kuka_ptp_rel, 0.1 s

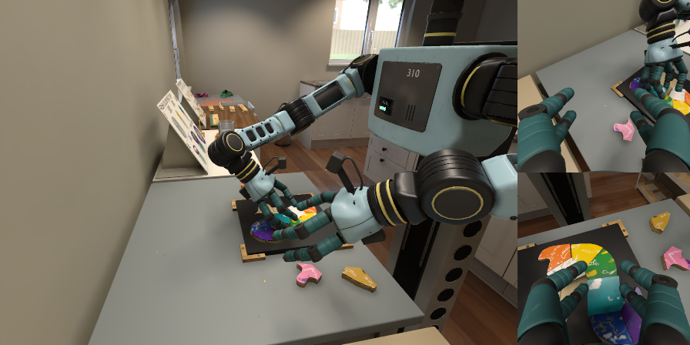R joints 60 -3 -63 49 89 -108 -21, 403 47 58, -65 20 -74, 31 95 -1, 43, tips 19 -30 131, 19 29 131, -19 30 131, -19 -30 131. L joints 95 100 -113 134 -92 24 -102, 447 246 158, 62 -53 -58, -65 -76 1, 80, tips 19 48 131, 19 -48 131, -19 -49 131, -19 48 131. Torso joints 729. Base. Camera 579 593 422, -17 -90 -41, -98 18 1

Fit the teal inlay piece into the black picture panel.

R: PTP_REL {A1 -0.29, A2 0.21, A3 -0.05, A4 0.47, A5 -0.04, A6 0.13, A7 0.17}
R: GRIP(43.0)
L: GRIP(79.9)
